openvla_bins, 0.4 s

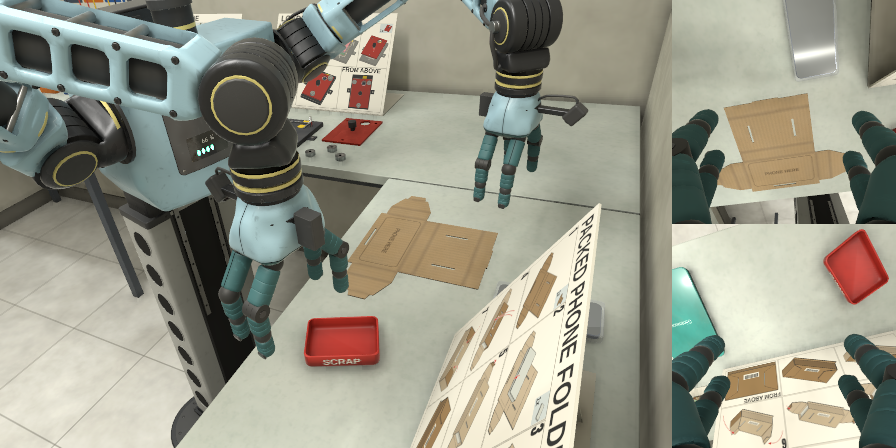R -44 80 502, 9 83 55, 65 -47 60, 91, tips 19 -53 131, 19 54 132, -19 54 132, -19 -54 132. L 257 -71 746, 9 82 56, -59 50 -64, 103, tips 19 60 132, 19 -59 133, -19 -59 133, -19 59 133. Base. Camera 572, -10 -83 -55

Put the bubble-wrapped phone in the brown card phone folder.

128 128 128 128 128 128 152 128 132 128 128 123 128 128 123 128 128 133 128 157 196 115 126 111 116 250 128 136 126 128 116 125 128 116 125 128 140 125 128 128 128
